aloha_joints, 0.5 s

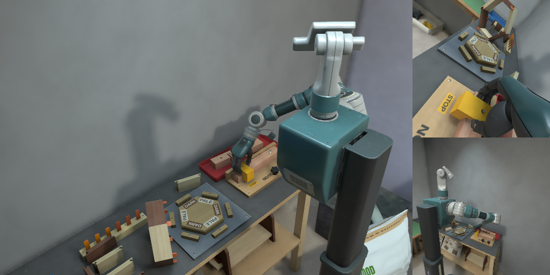R joints 64 51 -97 88 112 -42 -68, 474 -136 76, -3 0 -100, 7 100 -1, 35, tips 13 21 124, 24 71 125, 6 71 125, -10 43 56, -22 42 51. Torso joints 811. Base. Camera -411 814 1186, 62 -52 -59, -67 -74 -5
[1.111, 0.882, -1.697, 1.535, 1.954, -0.738, -1.184, 0.36, 0.013, 0.021, 0.124, 0.024, 0.071, 0.125, 0.006, 0.071, 0.125, -0.010, 0.043, 0.056, -0.022, 0.042, 0.051, 0.811, 0.000, 0.000, 0.000]

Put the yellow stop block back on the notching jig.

[1.101, 0.885, -1.702, 1.546, 1.932, -0.712, -1.181, 0.21, 0.020, 0.062, 0.107, 0.021, 0.050, 0.119, 0.005, 0.051, 0.117, -0.010, 0.043, 0.056, -0.021, 0.041, 0.051, 0.812, 0.000, 0.000, -0.001]
